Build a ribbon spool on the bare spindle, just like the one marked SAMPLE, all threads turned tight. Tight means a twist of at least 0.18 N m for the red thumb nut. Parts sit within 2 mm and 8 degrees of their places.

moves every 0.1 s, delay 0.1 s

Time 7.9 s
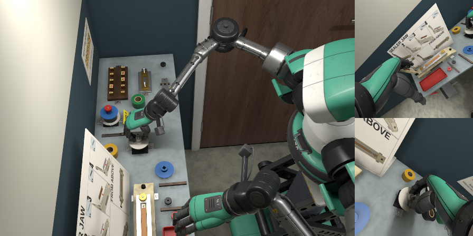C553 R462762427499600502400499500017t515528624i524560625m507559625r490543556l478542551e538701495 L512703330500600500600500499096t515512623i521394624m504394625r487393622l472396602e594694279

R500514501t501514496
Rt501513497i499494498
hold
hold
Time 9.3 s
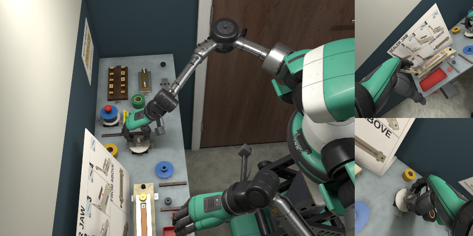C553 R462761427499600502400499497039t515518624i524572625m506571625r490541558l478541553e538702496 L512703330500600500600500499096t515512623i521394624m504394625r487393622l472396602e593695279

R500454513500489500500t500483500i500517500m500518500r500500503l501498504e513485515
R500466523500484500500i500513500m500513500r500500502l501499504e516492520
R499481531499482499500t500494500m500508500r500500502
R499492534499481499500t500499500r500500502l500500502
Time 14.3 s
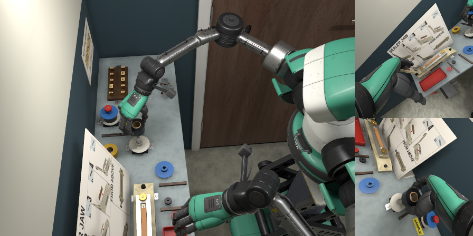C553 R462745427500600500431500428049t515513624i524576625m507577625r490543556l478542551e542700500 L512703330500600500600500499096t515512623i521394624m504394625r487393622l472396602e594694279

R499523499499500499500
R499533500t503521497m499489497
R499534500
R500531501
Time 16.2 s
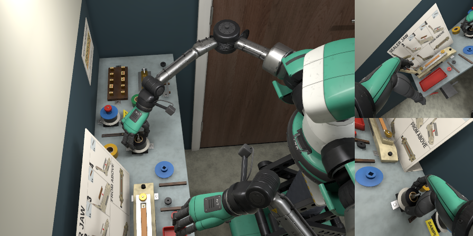C553 R462766427501600499431500428055t516510625i524579626m506579625r490543556l478542551e541707500 L512703330500600500600500499096t515512623i521394624m504394625r487393622l472396602e593695279

R501461499500504500500t499497500r500499504l500498505
R504453496500506500500r500497504l500499503
R513457487500510500500t499500500r500498505l501498504e503478500
R521468478500514500500r500500504
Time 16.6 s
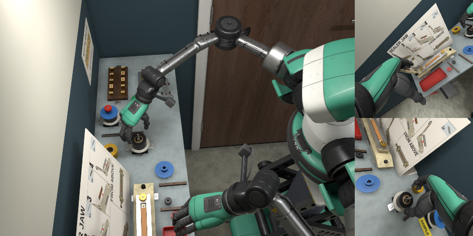C553 R463752426501600499427500431067t515506625i524587626m506587625r490541560l478540555e542702501 L512703330500600500600500499096t515512623i521394624m504394625r487393622l472396602e593694279

R528483471500517500500r500500504l501499503
R531495468501518500500
R532503467501518500500l500500501
R530508468500517500500r500500501
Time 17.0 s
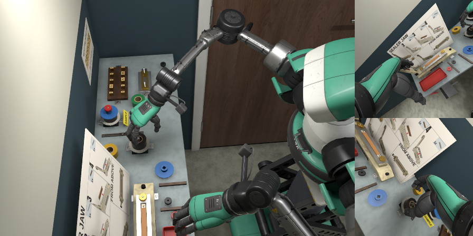C553 R473744416500600499414500449067t515506625i524587626m506587625r490540565l479539559e542695499 L512703330500600500600500499096t515512623i521394624m504394625r487393622l472396602e594694279

R526521473500516500500e489495481
R521533478500514499500e488502481
R513537487500510499500e490506485
R505531494500506500500
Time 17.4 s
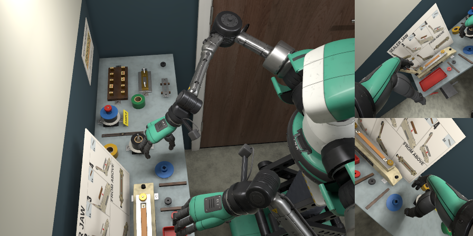C553 R483750406499600500405499468067t515506625i524587626m506587625r490540566l478539559e538694492 L512703330500600500600500499096t515512623i521394624m504394625r487393622l472396602e593695279

R501519500
hold
hold
hold
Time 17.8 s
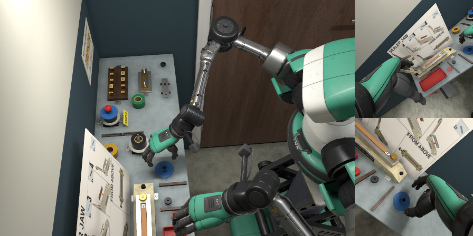C553 R485761404500600500403500475067t515506625i524587626m506587625r490540566l478539559e536696490 L512703330500600500600500499096t515512623i521394624m504394625r487393622l472396602e593694279

R501509499t500502500i500498500m500497500
R502518498t500504500i500495500m500495500
R503522498m500495500
R503519498t500504500i500495500m500495500
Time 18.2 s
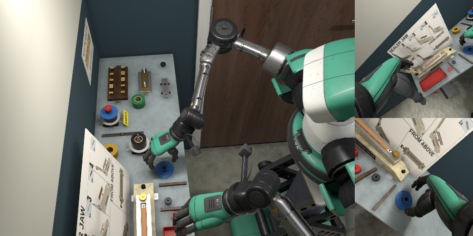C553 R485765403500600500403500475061t515508625i524584626m506584625r490540566l478539559e536698490 L512703330500600500600500499096t515512623i521394624m504394625r487393622l472396602e594694279

R503517498t500504500i500495500m500495500
R501513499t500504500i500495500m500495500
R500508500t500504500i500495500m500495500
Rt500504500i500494500m500495500
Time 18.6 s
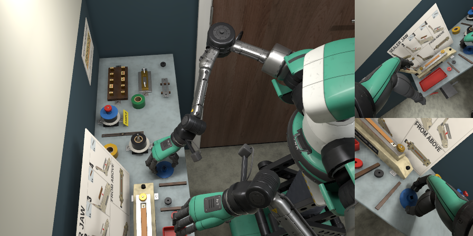C553 R486772402500600500403500475050t515513625i524578626m506577625r490540566l478539559e535701489 L512703330500600500600500499096t515512623i521394624m504394625r487393622l472396602e594694279

Rt500504500i500494500m500495500
Rt500504500i500494500m500495500
Rt500505500i500494500m500495500
Rt500505500i500494500m500495500
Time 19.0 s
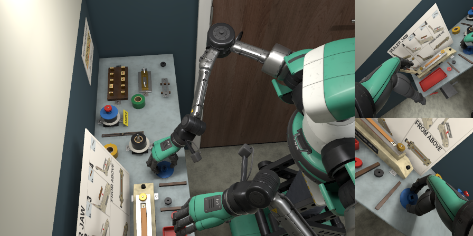C553 R486772402500600500403500475038t515517625i524570626m506571625r490540566l478539559e535701489 L512703330500600500600500499096t515512623i521394624m504394625r487393622l472396602e594694279

Rt500505500i500494500m500495500
Rt500505500i500494500m500495500
Rt500506500i500494500m500495500
Rt500506500i500494500m500495500
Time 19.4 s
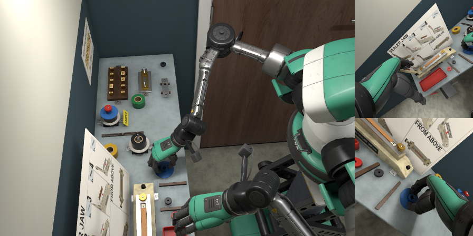C553 R486772402500600500403500475025t515524625i524562626m506565625r490540566l478539559e535701489 L512703330500600500600500499096t515512623i521394624m504394625r487393622l472396602e594694279

Rt500506500i499494500m500495500
Rt500501500i499499500m500495500
Ri499499499m500497500
Rt501511497i499493498m500497498r500500499
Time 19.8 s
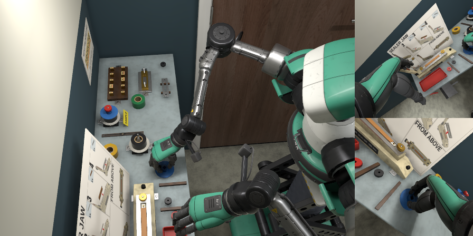C553 R486772402500600500403500475019t515526625i524559626m506560626r490540566l478539559e535701489 L512703330500600500600500499096t515512623i521394624m504394625r487393622l472396602e594694279

Rt501519495i499490497m500495497r500500497l501500498
R501498500
R501488500500499500500m500494497r500500497l501501497
R500476500500498500500r500500497e504487505
